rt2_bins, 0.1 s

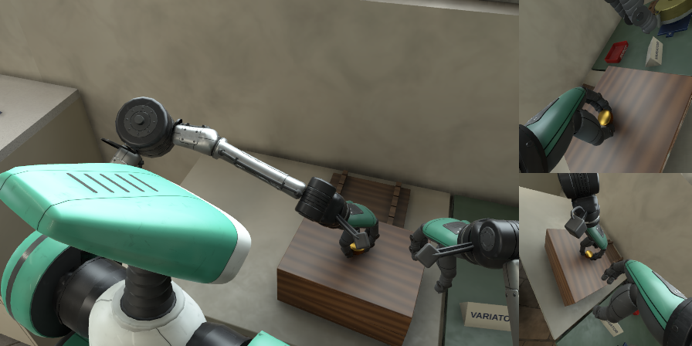R 434 -324 244, 0 0 -100, 73 68 0, 53, tips 15 13 124, 24 80 125, 7 81 125, -10 41 66, -21 39 59. L 500 -175 134, 1 -1 -100, -90 43 -1, 24, tips 15 -29 123, 24 -67 125, 6 -67 125, -10 -43 56, -22 -41 51. Base. Camera -97 -338 880, 62 41 -66, 53 -85 -4

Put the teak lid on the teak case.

0 128 128 128 128 128 128 115 128 128 128 128 128 128 128 128 128 128 128 128 128 128 128 128 128 128 128 128 128 172 128 132 128 128 125 128 128 124 128 128 128 129 128 128 129 128 128 128
